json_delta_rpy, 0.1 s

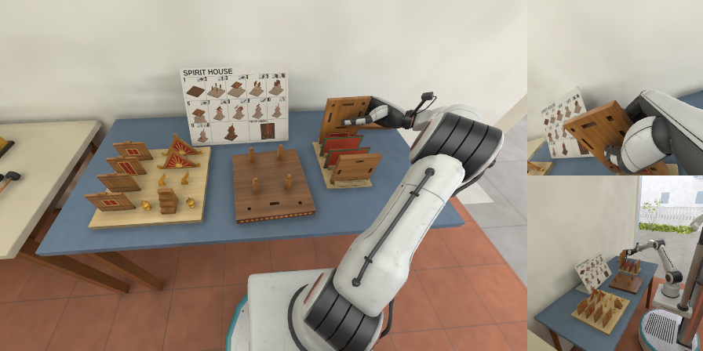R 668 -206 127, -1 94 -34, 100 1 0, 11, tips 22 50 176, 29 82 179, 5 83 177, -18 82 172, -39 81 155. Base. Head -4 51. Camera 18 149 615, 63 -4 -78, -7 -100 0

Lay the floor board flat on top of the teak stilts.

{"arm": {"position": {"x": -0.3, "y": 0.7, "z": 1.2}, "grip": 0.00}}
